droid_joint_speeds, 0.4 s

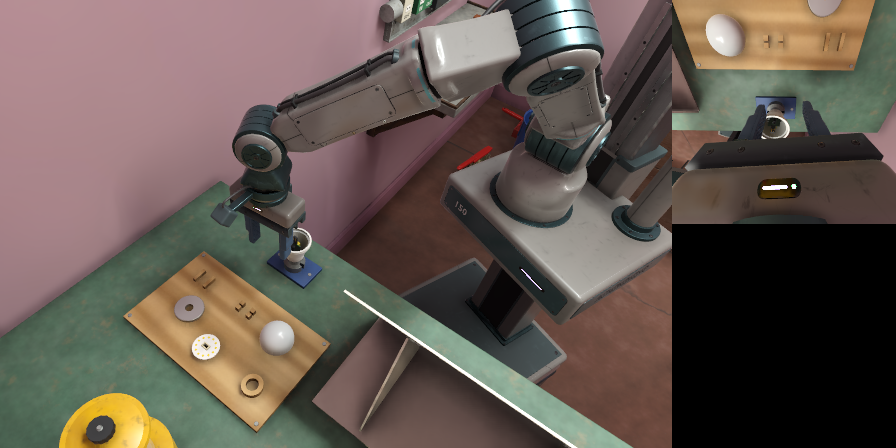R joints -17 43 -43 97 35 55 -67, 579 -119 101, -1 1 -100, 46 -89 -1, 53. Torso joints 494. Camera 791 343 738, -39 -53 -75, -85 51 9

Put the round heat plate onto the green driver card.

[0.31, 0.53, 0.25, -1.00, -0.05, 0.31, -0.12, 0.38, -0.001]
